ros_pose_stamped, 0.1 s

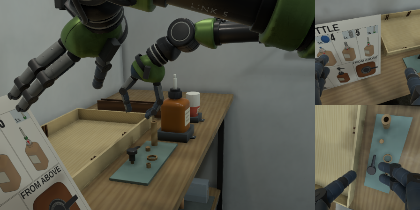R 602 -250 931, 27 -2 -96, -95 -19 -26, 38, tips 0 -28 145, 12 27 147, -12 27 147. L 593 144 1076, 62 -23 -75, -38 -93 -3, 126, tips 0 75 145, 12 -74 147, -12 -74 147. Base. Camera 313 616 1188, 25 -93 -26, -97 -26 -3
right_pose: {position: {x: 0.6021, y: -0.2496, z: 0.9306}, orientation: {x: -0.763, y: 0.632, z: -0.109, w: 0.079}}
right_gripper: {position: 0.0377}
right_thumb: {thumb_x: 0.0000, thumb_y: -0.0280, thumb_z: 0.1453}
right_index: {index_x: 0.0115, index_y: 0.0267, index_z: 0.1468}
right_middle: {middle_x: -0.0115, middle_y: 0.0269, middle_z: 0.1465}
left_pose: {position: {x: 0.5929, y: 0.1441, z: 1.0757}, orientation: {x: 0.916, y: -0.185, z: 0.351, w: 0.055}}
left_gripper: {position: 0.1261}
left_thumb: {thumb_x: 0.0000, thumb_y: 0.0752, thumb_z: 0.1454}
left_index: {index_x: 0.0115, index_y: -0.0741, index_z: 0.1465}
left_middle: {middle_x: -0.0115, middle_y: -0.0741, middle_z: 0.1465}
base: {forward: 0.0000, left: 0.0000, turn_left: 0.000}

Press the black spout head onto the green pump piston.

right_pose: {position: {x: 0.6118, y: -0.2158, z: 0.8951}, orientation: {x: -0.772, y: 0.634, z: -0.030, w: 0.026}}
right_gripper: {position: 0.0382}
right_thumb: {thumb_x: 0.0000, thumb_y: -0.0277, thumb_z: 0.1453}
right_index: {index_x: 0.0115, index_y: 0.0270, index_z: 0.1469}
right_middle: {middle_x: -0.0115, middle_y: 0.0267, middle_z: 0.1469}
left_pose: {position: {x: 0.5933, y: 0.1439, z: 1.0755}, orientation: {x: 0.916, y: -0.184, z: 0.351, w: 0.056}}
